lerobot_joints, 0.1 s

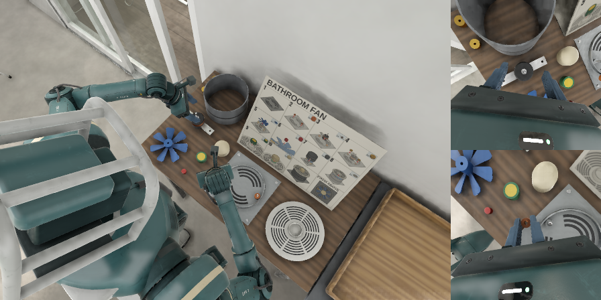R joints 21 16 -59 118 -154 85 5, 323 51 64, 20 42 -88, 90 -44 0, 19. L joints 13 58 -26 120 -125 70 6, 428 261 103, 38 -25 -89, -55 -83 0, 71. Torso joints 452. Base. Camera 155 -243 1051, 24 30 -92, 73 -68 -4
{"right_j1.pos": 21.1, "right_j2.pos": 15.7, "right_j3.pos": -59.2, "right_j4.pos": 117.7, "right_j5.pos": -153.6, "right_j6.pos": 85.2, "right_j7.pos": 4.5, "right_grip.pos": 17, "left_j1.pos": 12.6, "left_j2.pos": 58.2, "left_j3.pos": -25.8, "left_j4.pos": 119.9, "left_j5.pos": -124.7, "left_j6.pos": 69.5, "left_j7.pos": 5.6, "left_grip.pos": 65, "t1.pos": 452.2, "forward.pos": 0.0, "left.pos": 0.0, "turn_left.pos": 0.0}

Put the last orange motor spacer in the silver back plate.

{"right_j1.pos": 21.9, "right_j2.pos": 17.9, "right_j3.pos": -54.8, "right_j4.pos": 117.9, "right_j5.pos": -152.3, "right_j6.pos": 85.8, "right_j7.pos": 6.3, "right_grip.pos": 0, "left_j1.pos": 12.6, "left_j2.pos": 58.2, "left_j3.pos": -25.8, "left_j4.pos": 119.9, "left_j5.pos": -124.7, "left_j6.pos": 69.6, "left_j7.pos": 5.6, "left_grip.pos": 65, "t1.pos": 452.3, "forward.pos": 0.0, "left.pos": -0.2, "turn_left.pos": 0.0}
